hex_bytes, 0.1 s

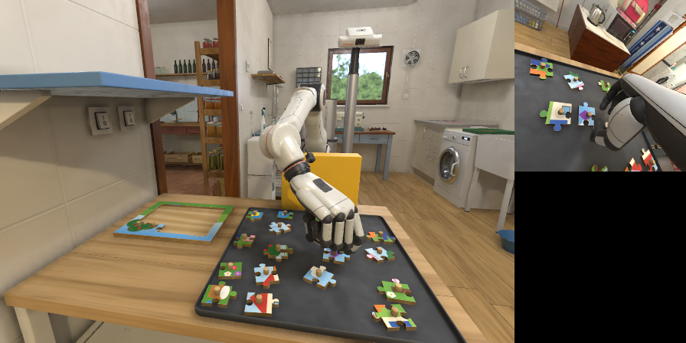R 173 342 533, 4 100 -5, 71 -6 -71, 10, tips 24 44 155, 25 89 157, 9 61 105, -14 57 94, -30 56 85. Base. Camera 377, 0 26 97, 100 1 0

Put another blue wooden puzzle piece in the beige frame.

8527F784B80381F802FA5800800800800800800800800800800800800800800800800800800
